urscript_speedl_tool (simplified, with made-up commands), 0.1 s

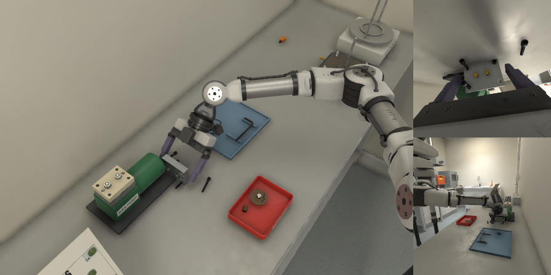R -57 835 625, -44 71 -55, 78 -1 -63, 99. Base. Camera 866, 2 75 66, 100 -3 0

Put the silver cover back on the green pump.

speedl(in_tool([0.000, 0.000, 0.000, 0.00, 0.00, 0.00]), a=5)
rq_move(118)
set_base([0.000, 0.000, 0.00])
